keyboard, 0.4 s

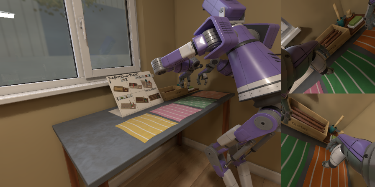R 534 212 1205, 0 100 0, -43 0 90, 46, tips 15 17 124, 24 77 125, 6 77 125, -10 40 66. L 355 212 1119, 0 100 -1, 43 -1 -90, 46, tips 15 -16 124, 24 -77 125, 6 -77 125, -10 -40 66. Base. Camera 329, -2 21 98, 100 8 0

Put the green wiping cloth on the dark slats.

R> x1 B -49 -29 10.8
